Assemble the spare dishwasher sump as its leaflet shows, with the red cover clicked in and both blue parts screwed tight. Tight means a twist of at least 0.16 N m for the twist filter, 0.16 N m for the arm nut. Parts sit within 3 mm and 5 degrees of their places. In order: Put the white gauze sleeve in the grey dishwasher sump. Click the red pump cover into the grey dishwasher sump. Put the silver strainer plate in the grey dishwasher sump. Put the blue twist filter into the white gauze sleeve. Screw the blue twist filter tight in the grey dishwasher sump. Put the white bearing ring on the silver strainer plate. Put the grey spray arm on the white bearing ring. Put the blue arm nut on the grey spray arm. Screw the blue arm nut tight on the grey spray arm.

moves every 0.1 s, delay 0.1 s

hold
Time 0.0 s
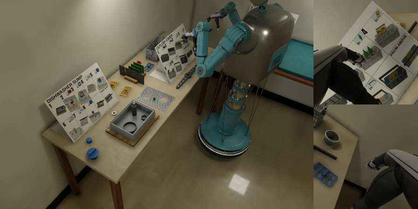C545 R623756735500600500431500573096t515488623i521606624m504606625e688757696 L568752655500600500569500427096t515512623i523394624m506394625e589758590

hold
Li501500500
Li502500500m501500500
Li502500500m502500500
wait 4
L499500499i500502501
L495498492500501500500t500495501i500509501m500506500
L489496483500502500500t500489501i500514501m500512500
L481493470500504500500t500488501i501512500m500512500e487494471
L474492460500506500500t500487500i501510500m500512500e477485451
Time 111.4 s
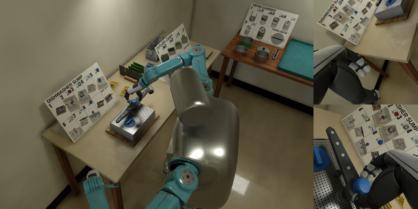C545 R476772527501600500400501495038t515520624i524573625m506573625e565706554 L445767385500600500542500409042t515481625i524424625m506425625e486701301

R499499502500463501500
R499500501500462500500
R500500500500460500500
R500500499500458500500e474503498
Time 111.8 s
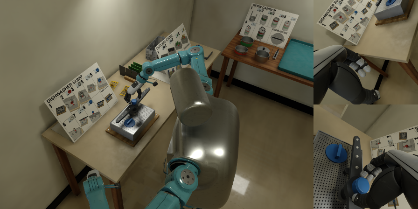C545 R475772528501600501418501443038t515520624i524573625m506573625e563706554 L445767385500600500542500409042t515481625i524424625m506425625e486701301

R500500499500454500500
R500501499499450500500
R499500499499448500500
R500500500500448500500e452499487
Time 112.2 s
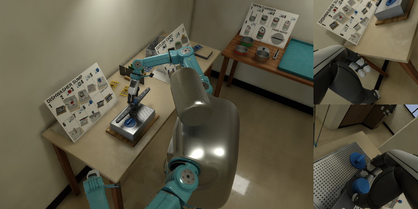C545 R475772528500600500473500404038t515520624i524573625m506573625e549707553 L445767385500600499542499409042t515481625i524424625m506425625e486700301

R500500500501448500500
R500499500501448500500
R500500500501449499500e460497480
R500500501502449500500
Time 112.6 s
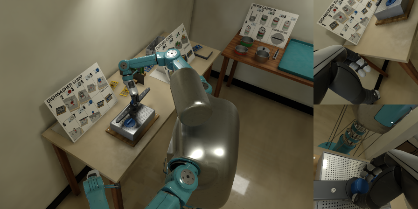C545 R475772527499600499547499412038t515520624i524573625m506573625e530708547 L445767385500600499542499409042t515481625i524424625m506425625e486700301

R500500501502448500500e472495482
R500500501502451500500t500503500i500497500m500497500
R500500501502460500500t500504500i500495500m500495500e485494489
R500500501501472500500t500504500i500495500m500495500
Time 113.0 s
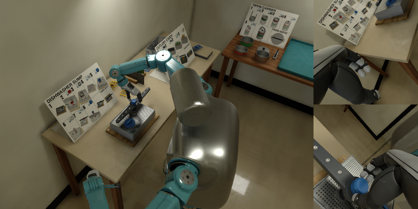C545 R475772527499600499594500465035t515522624i524572625m506571625e518706541 L445767385500600499542499409042t515481625i524424625m506425625e486701301

R500500501501485500500t500504500i500495500m500495500
Rt500498500i500495500m500495500
Rt499500500i500499500m500499500
R500500500500503500500t501513497i499494498m500495497
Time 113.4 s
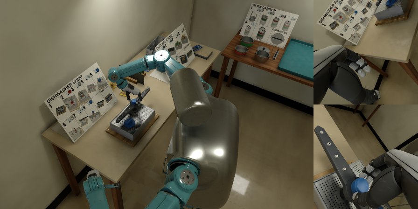C545 R475772528500600500599500484030t516522624i524567626m506566626e516705539 L445767385500600500542500409042t515481625i524424625m506425625e486701301

R499500500500513500500t502526492i499489496m500490495
R500500500500525500500t503532489i498485495m499486494
R500500500500538500500e513503509
R501500500500548500500i497485495m500485494
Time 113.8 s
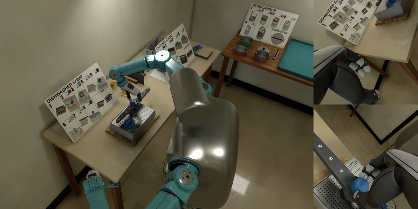C545 R475772528500600500591501459025t515526624i524566625m506566625e517706540 L445767385500600500542499409042t515481625i524424625m506425625e486701301

R501500500500552500500t504530489e526501517
R501500500499552500500
R501500500499552500500
R501500500500552500500e543499519
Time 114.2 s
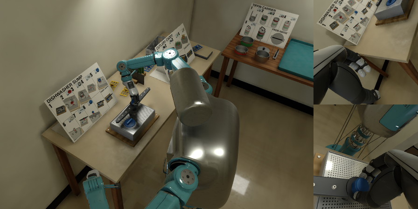C545 R475772528500600500538500408025t514526624i524566625m507566625e528707546 L445767385500600500542500409042t515481625i524424625m506425625e486700301

R501500500500552500500
R501500500500552500500
R501500500500552501500
R501500500500551501500
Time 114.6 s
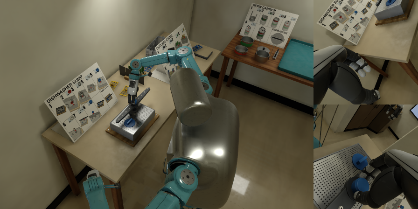C545 R475772528501600501463501407025t514526624i523566625m507566625e546707553 L445767385500600500542500409042t515481625i524424625m506425625e486701301

R501500500500547500500
R501500500500542500500
R502500499500539501500
R502500499500538501500
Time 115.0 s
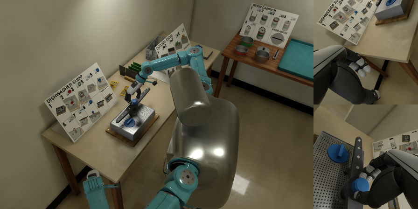C545 R475772528501600500413501451025t514526624i523566625m507566625e562707554 L445767385500600500542500409042t515481625i524424625m506425625e486701301

R501500499500537500500t506530489
R501500499500538500500
R501500499500540500500
R501500499501543500500
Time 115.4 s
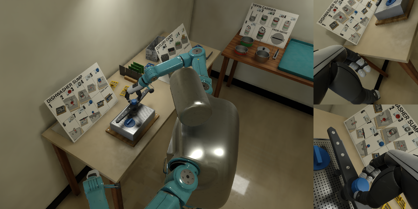C545 R475772528501600499400501505025t515526624i524566625m507566625e566708554 L445767385500600500542499409042t515481625i524424625m506425625e486701301

R501500498501547500500e469496499
R501500498501550500500
R500500498501550500500
R500500498501547500500e452497491
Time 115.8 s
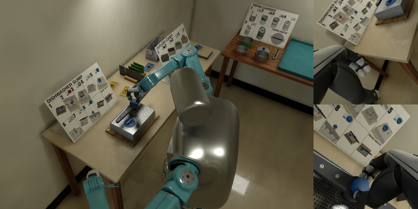C545 R475772528500600499427501568025t515526624i524566625m507566625e554707554 L445767385500600499542499409042t515481625i524424625m506425625e486700301

R500500498501543500500e456494489
R500500499501538499500
R500500499501535499500
R500500499501533500500e472500488
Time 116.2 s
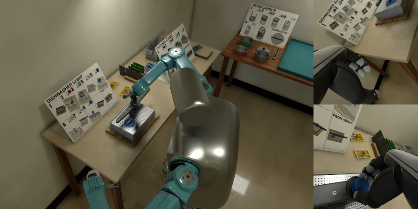C545 R475772528500600499480501598025t515526624i524566625m507566625e536706550 L445767385500600499542499409042t515481625i524424625m506425625e486700301

R500500499500531500500
R500499499500530499500
R500500499500528499500t508530489m498484493e481500489
R500500499501522500500e484494490
